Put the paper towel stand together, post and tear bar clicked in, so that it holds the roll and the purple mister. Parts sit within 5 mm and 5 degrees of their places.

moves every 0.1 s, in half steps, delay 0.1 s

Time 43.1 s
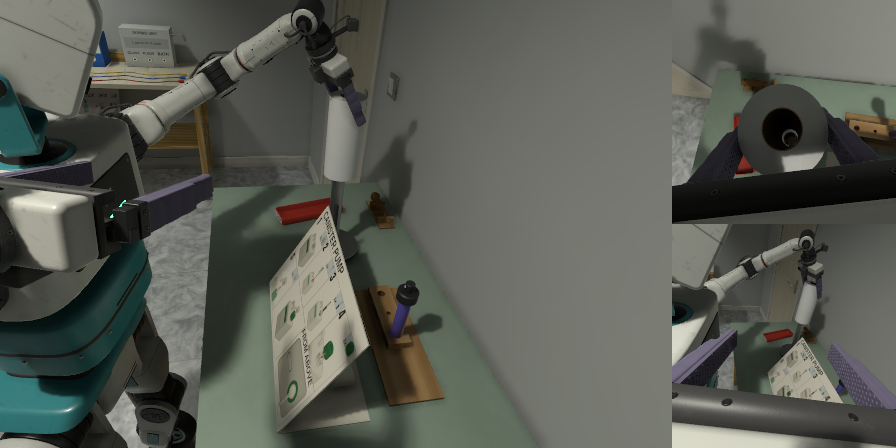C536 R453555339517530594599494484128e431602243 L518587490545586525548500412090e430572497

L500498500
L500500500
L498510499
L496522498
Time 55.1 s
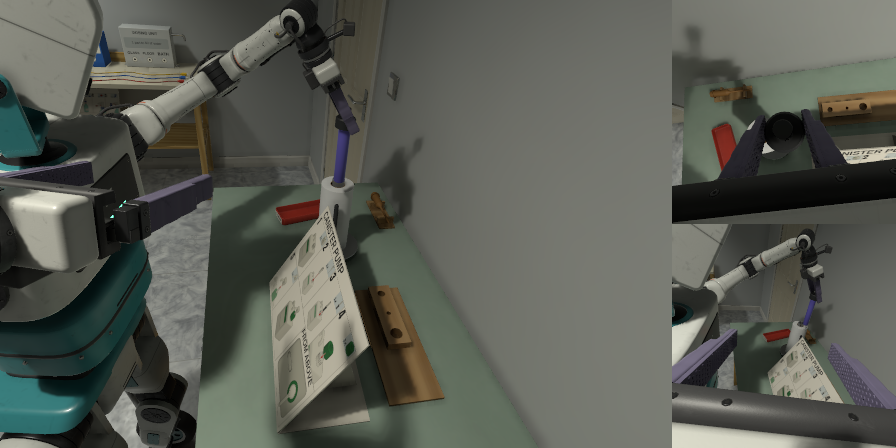C536 R453555339517530594599494484128e432602243 L517587473550586511523499403049e431571496

L501508582503498499500
L500522552
L500538526
L501542509500500500500
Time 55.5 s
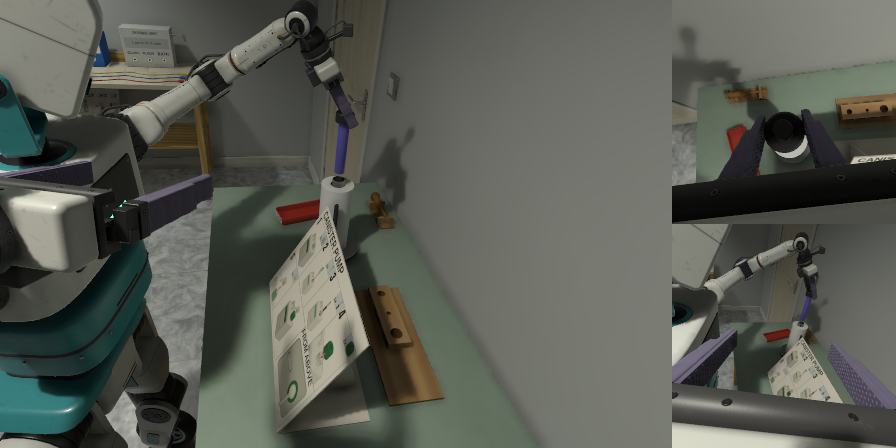C536 R453555339517530594599494484128e432602243 L517591488550585512524500403049e425575500

L499540502
L500548500
L501562498
L501578498
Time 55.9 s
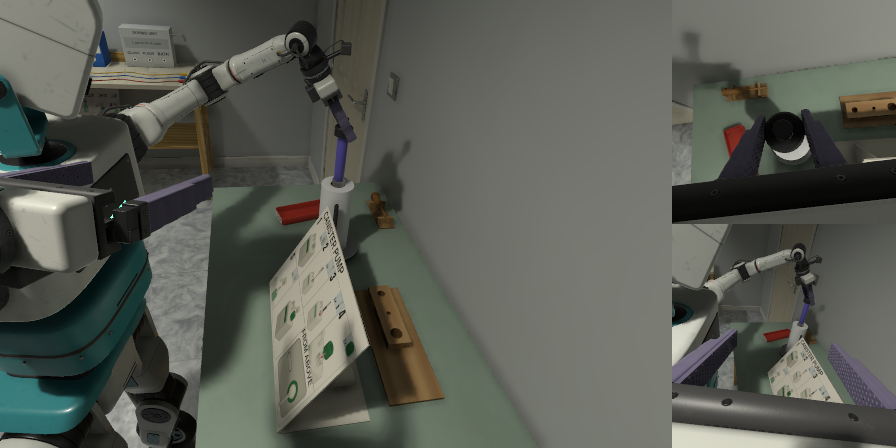C536 R453555339517530594599494484128e432602243 L518601489551585512524500403049e422579502

L498592499
L497598501e472518510
L500594500
L500576500
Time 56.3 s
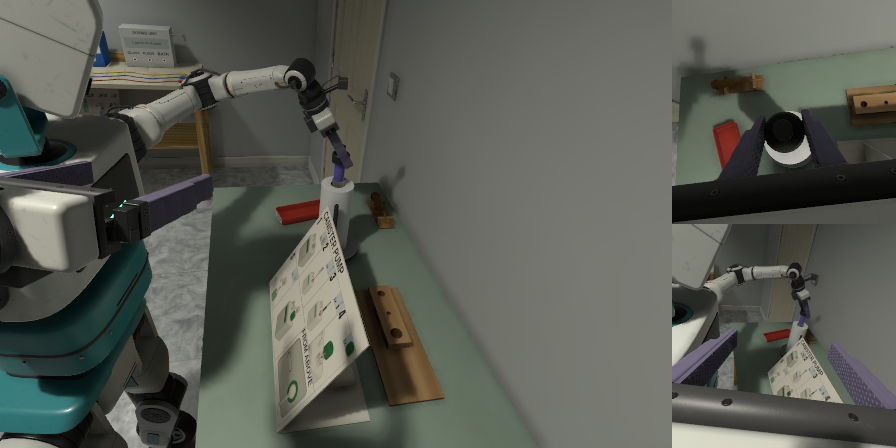C536 R453555339517530594599494484128e432602243 L518621489550585512524500403049e416584505

L498560499
L498538499
L500520500
L500508500
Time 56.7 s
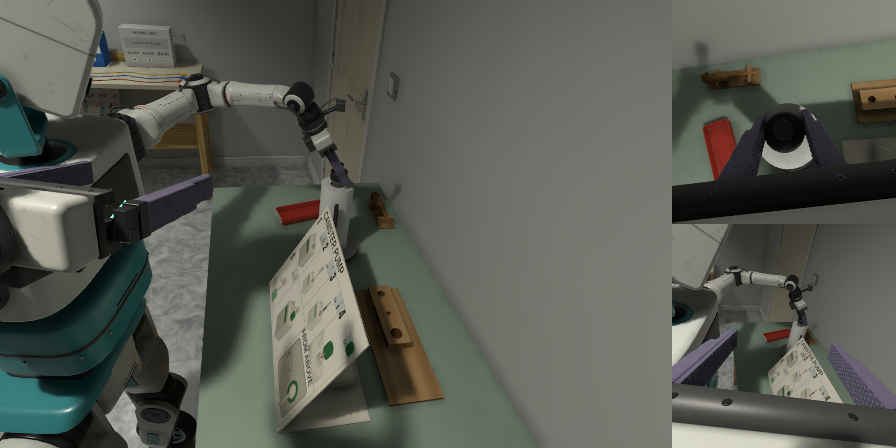C536 R453555339517530594599494484128e432602243 L518633489551585512524500403049e414587506

hold
hold
L500504500500500500527
hold
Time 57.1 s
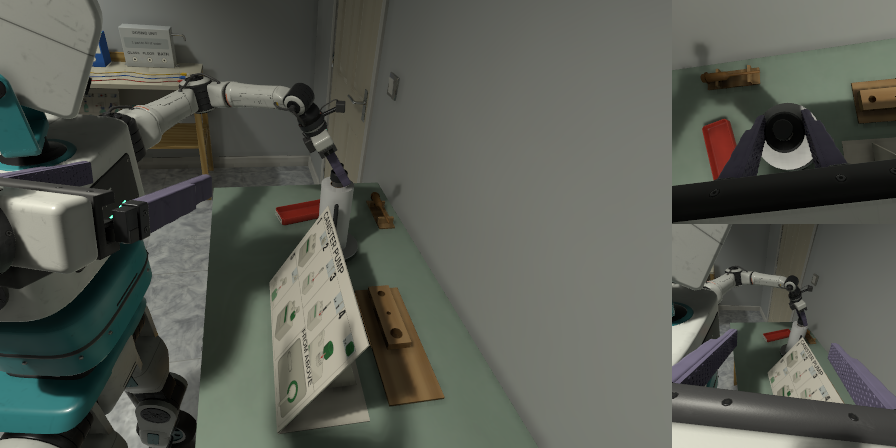C536 R453555339517530594599494484128e432602243 L518633489551585512524500403049e414587506

hold
hold
hold
hold
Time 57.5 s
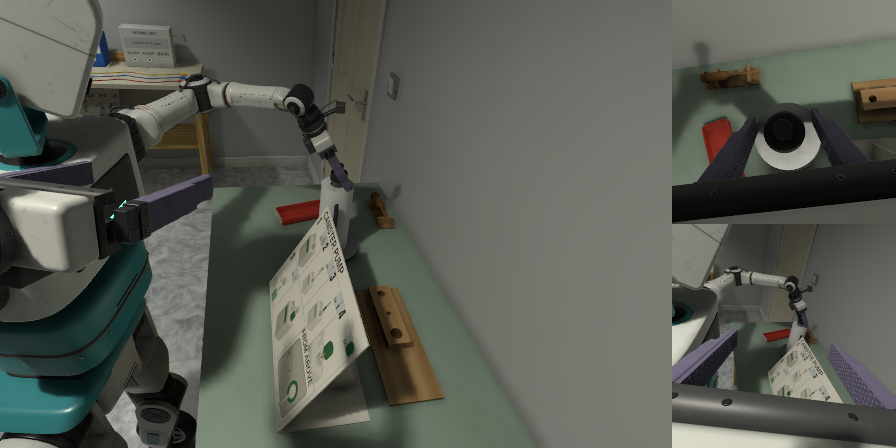C536 R453555339517530594599494484128e432602243 L518634489551585512524500403076e414587506

L498496499
L494484498
L488468497
L476444495
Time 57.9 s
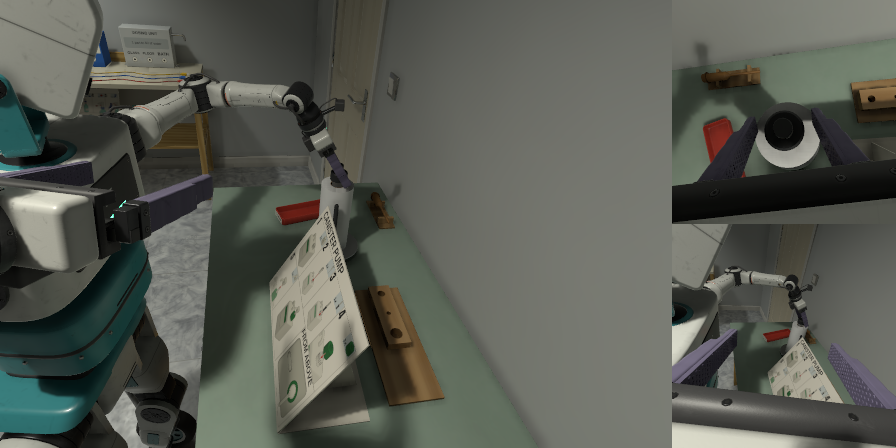C536 R453555339517530594599494484128e432602243 L517631488551585512524500403076e413587506

L461424491
L441424485
L423436482
L411452479
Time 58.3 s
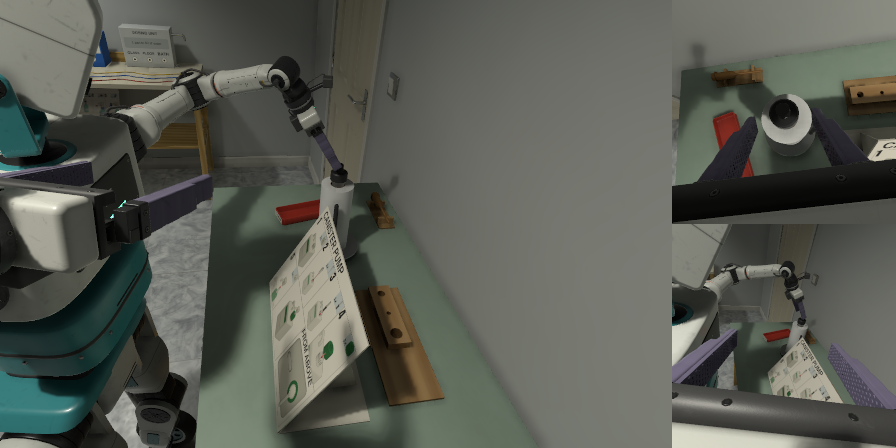C536 R453555339517530594599494484128e432602243 L507616486551585512523500403076e409585506

L408466478
L413474480
L423480482
L445486486
